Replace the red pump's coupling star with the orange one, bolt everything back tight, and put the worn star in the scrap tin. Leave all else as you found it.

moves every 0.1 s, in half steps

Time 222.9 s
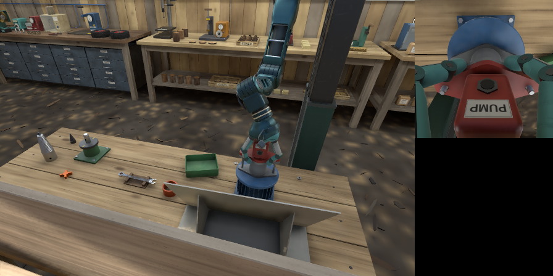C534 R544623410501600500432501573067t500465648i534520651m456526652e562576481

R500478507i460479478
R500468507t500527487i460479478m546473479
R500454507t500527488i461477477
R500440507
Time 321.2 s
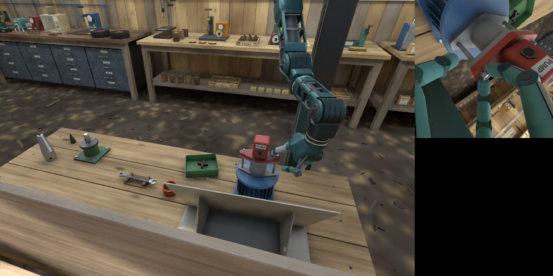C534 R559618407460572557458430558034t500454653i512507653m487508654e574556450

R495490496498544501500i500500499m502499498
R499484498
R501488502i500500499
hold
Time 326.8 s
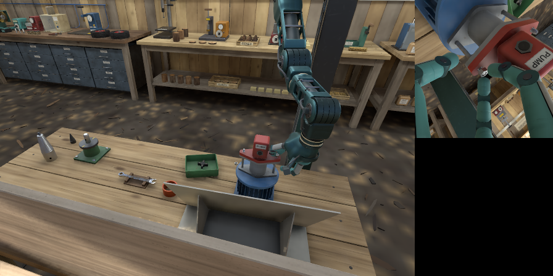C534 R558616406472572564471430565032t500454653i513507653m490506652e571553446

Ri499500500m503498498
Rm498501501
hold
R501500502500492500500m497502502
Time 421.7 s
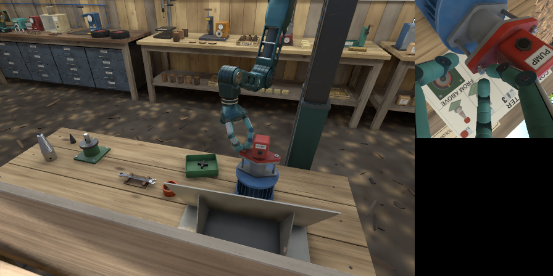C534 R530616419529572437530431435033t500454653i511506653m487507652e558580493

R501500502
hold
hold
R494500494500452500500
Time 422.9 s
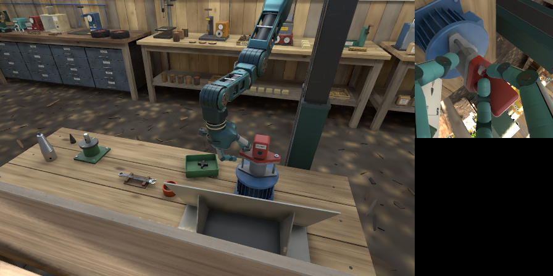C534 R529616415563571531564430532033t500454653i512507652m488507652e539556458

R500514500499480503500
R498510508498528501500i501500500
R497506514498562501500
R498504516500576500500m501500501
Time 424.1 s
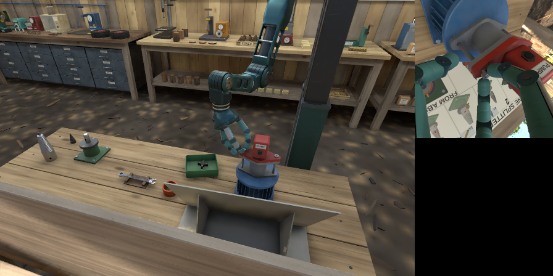C534 R529618418545572448547431445034t500454653i512507653m487508653e552577487

R509500506500574500500
R505490504500548500500
R499484503499510498500
R492490496501456497500i503502501m501500500
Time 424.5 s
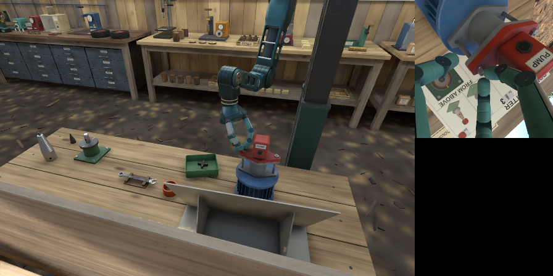C534 R530616419530572437532430436029t500454653i508504651m488507652e558580493

R488496489502410499500i505503502
R486498486500390500500
R490500485500386500500
R497500485500384500500
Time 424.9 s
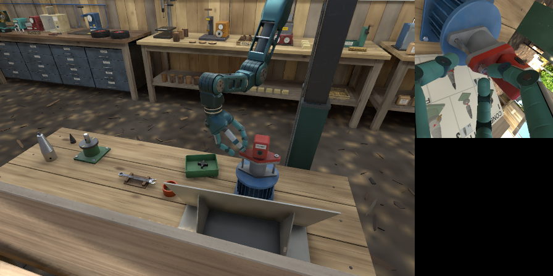C534 R528616417565571475566430474033t500454653i512507652m488507652e544571478

R501500487501384502500
R504504488499386503500
R507506488498394501500
R504512492500432500500
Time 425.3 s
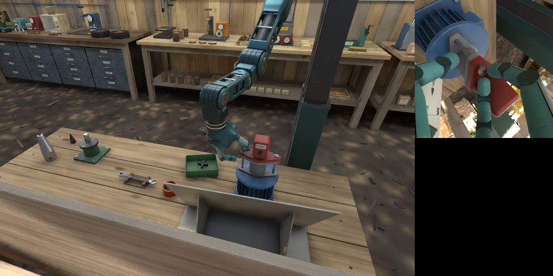C534 R529617415560572535562430536033t500454653i512507652m488507652e539556459

R502514499501480502500
R498510508498528501500
R496506512498562501500i499499500
R497504517500576500500i497498499
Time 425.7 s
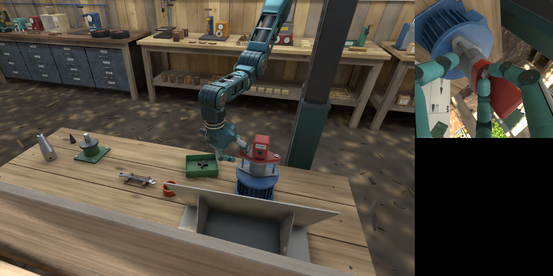C534 R528618416565572524568431525035t500454653i514508653m487507653e539558461

R498502516500578500500i495497499
R502502513500580500500i494497498m503499500
R503502512502580499500m504497499
R503500512501578497500m506496498
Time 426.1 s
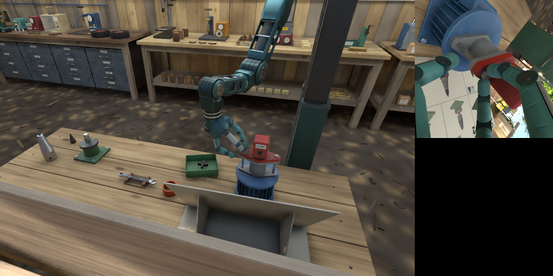C534 R528618417566572480569431480034t500454653i512507653m486508654e543569475

R505502511499578498500
R507502510500580500500
R508502509502578499500
R510502508501578497500
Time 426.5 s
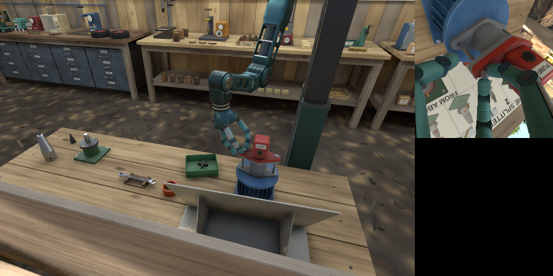C534 R529618418545572448548431446033t500454653i512507653m487507654e552577487

R509500506501574497500
R505492504500546500500
R503484501500518500500i500500499m501499498
R500488500m500500498
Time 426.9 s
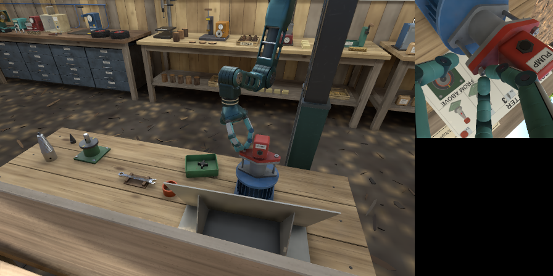C534 R530616419529572437530431435030t500454653i510506652m490506652e558580494

Rm498501500
hold
hold
R495498496500452500500
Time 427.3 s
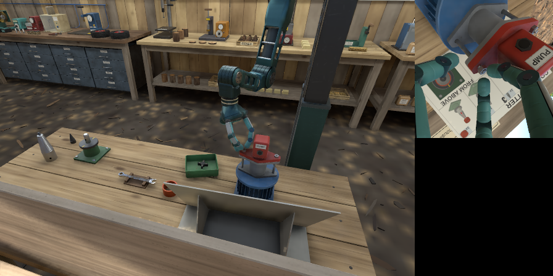C534 R530616419532572438533431436032t500454653i512507652m488507652e558580493

R489500491500406500500
R487500487502386499500
R490502485500386500500
R494500484500384500500
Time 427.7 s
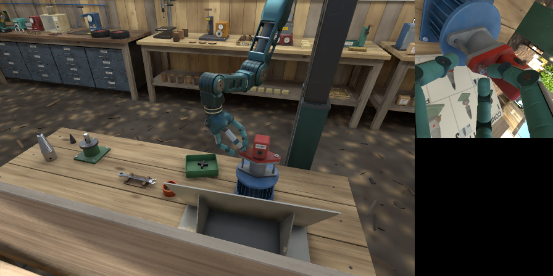C534 R528616417568571482569430481033t500454653i512507652m488507652e544571478

R500500486501386502500
R506502487499386503500
R507506488498394501500
R504512492498432501500
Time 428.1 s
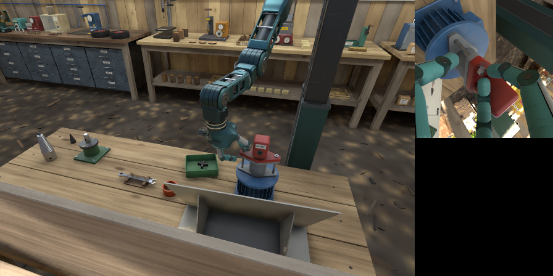C534 R529617415560572535562430536033t500454653i512507652m488507652e539556459

R500514500501480502500
R498510508500528500500
R496506512498562501500i500500501m500500501
R497504517500576500500i498499501
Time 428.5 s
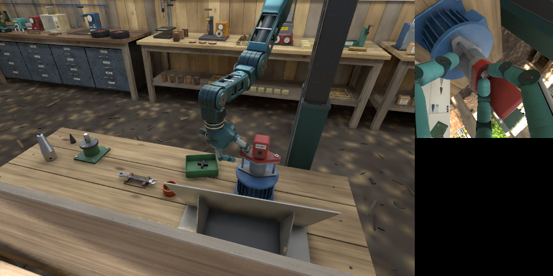C534 R528618416565572524568431525034t500454653i513508653m487507653e539558461

R498502516500580500500
R502502513500578500500i496498499m503498499
R503502512502578499500m505497498
R503502512501578497500i497498498m506496497
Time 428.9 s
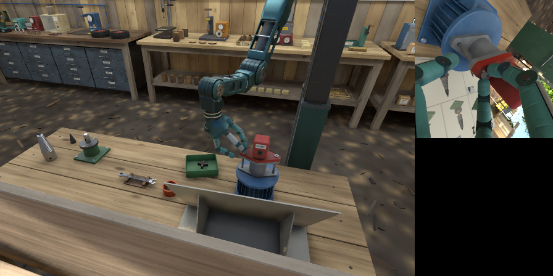C534 R528618417566572480569431480034t500454653i513507654m487508654e543569475

R506502513499578498500i498499498m507496496
R508500512502580499500i499500498
R508500512502578499500
R509502511502578499500i498499498m506497496
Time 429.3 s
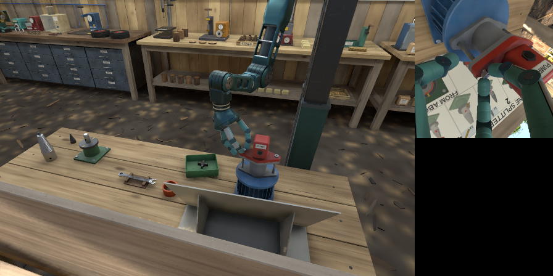C534 R529618418545572447547431445034t500454653i514508653m488507652e552577487

R510500508499572498500
R507490507499544498500
R502482503502508499500
R494488494502454499500i500500501m498501502
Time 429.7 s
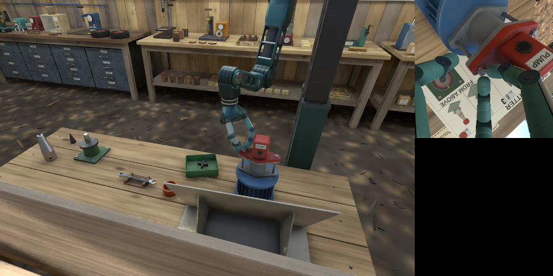C534 R530616419533572439534431436029t500454653i512507651m492504649e558580493

R488496489500408500500m495503503
R486500486499388498500m496503503
R489500483500386500500
R494500484501386502500
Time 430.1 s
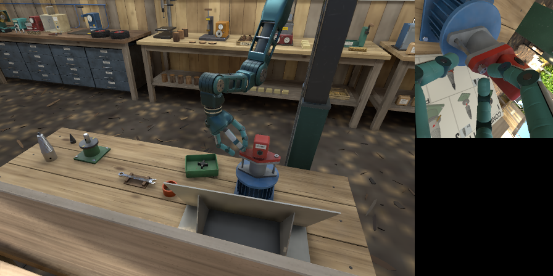C534 R528616417567572482569430481033t500454653i513507652m488507653e544571478

R501500487501386502500
R506502487498386501500
R507506488498394501500
R503512493500432500500
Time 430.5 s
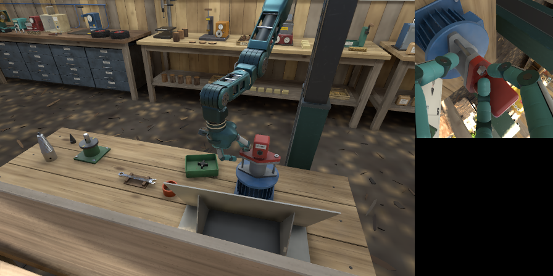C534 R529616416562572531564430532033t500454653i512507652m488507653e539556459

R500516500501480502500
R497510507498528501500
R496504512498562501500
R498502516500576500500i497498500m502499499
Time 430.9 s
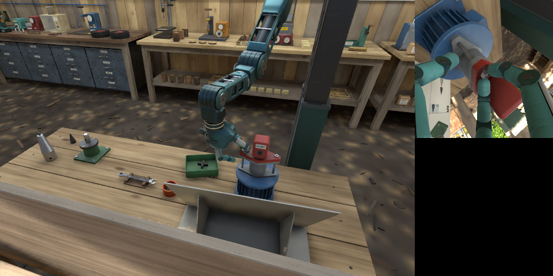C534 R528618416566572519569431520035t500454653i513508653m486508653e539558461

R500502514500578500500i496498499m504498498
R500502514502578499500i496497499m505497497
R502502513502578499500i496498498m506496496
R503502512500580500500m507496496
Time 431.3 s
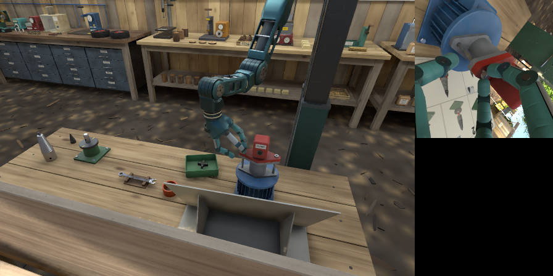C534 R528618417568572485571431485034t500454653i512507653m487508653e543569474

R505502511499580498500
R506502513501578497500
R508502512502578499500
R508502509502578499500
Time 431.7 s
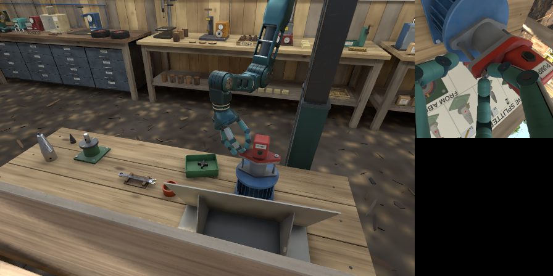C534 R529618418545572447547431445033t500454653i512507653m488507652e552577487

R510500508500572500500
R506492506499546498500
R502484503501518497500
R498488501i501501500m498501502
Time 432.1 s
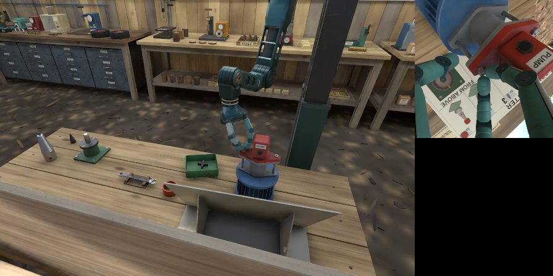C534 R530616419529572437530431435027t500454653i509505651m492504650e558580494

R499494498
R500498500500500500500
hold
R501500502500492500500
